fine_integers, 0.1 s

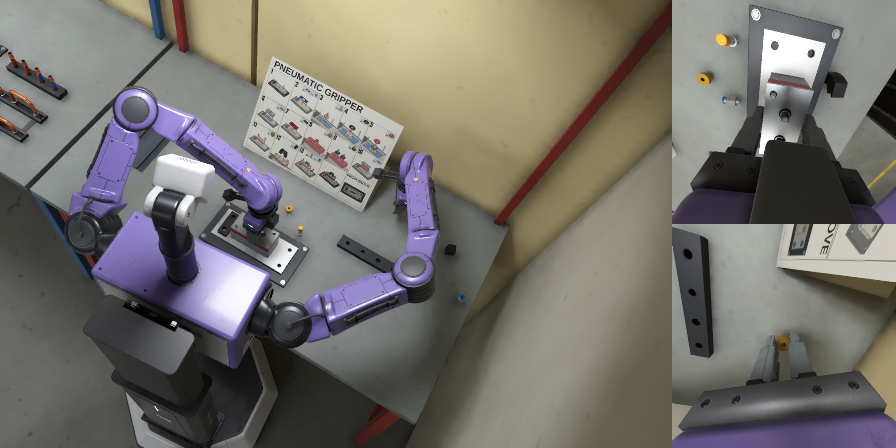R 584 -354 81, 0 0 -100, 95 32 0, 19. L 322 -43 98, -3 1 -100, -99 10 3, 56. Base. Camera -320 -342 1547, 46 8 -88, 40 -91 13
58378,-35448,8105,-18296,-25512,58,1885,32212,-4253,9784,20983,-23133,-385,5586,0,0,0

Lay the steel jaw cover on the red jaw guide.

58383,-35464,8096,-18294,-25510,55,0,32224,-4268,9862,20991,-23140,-356,5079,4,1,3
